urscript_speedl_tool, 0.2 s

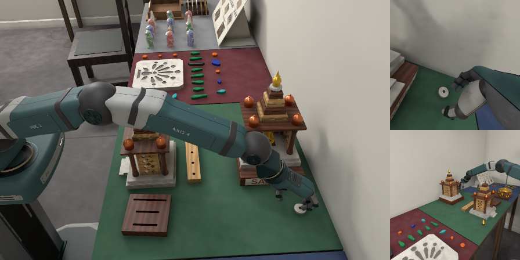R 236 711 509, 4 99 13, 94 1 -35, 47, tips 15 16 125, 24 78 126, 6 78 125. Base. Camera 766, -2 66 75, 100 4 0

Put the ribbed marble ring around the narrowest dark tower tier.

speedl(in_tool([-0.001, 0.003, 0.003, 0.00, 0.00, 0.00]), a=5)
rq_move(131)
set_thumb([0.000, 0.000, 0.000])
set_index([0.000, 0.000, 0.000])
set_middle([0.000, 0.000, 0.000])
set_base([0.137, 0.000, 0.04])
